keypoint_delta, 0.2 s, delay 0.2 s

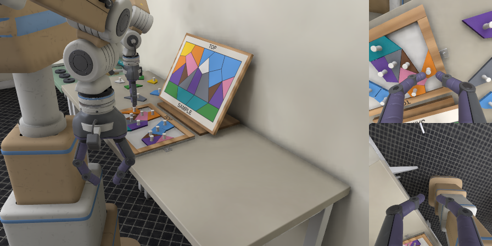R -142 373 496, 0 100 0, -100 0 -8, 23, tips 0 -20 146, 0 20 146. L -182 476 1109, 0 100 0, -25 0 97, 19, tips 0 19 145, 0 -17 145. Base. Camera 528, 1 45 89, 100 -2 0

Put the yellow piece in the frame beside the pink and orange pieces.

R500500501t500500500i500500500 L506478573506499508505499498t500501502i500497502 B500500500
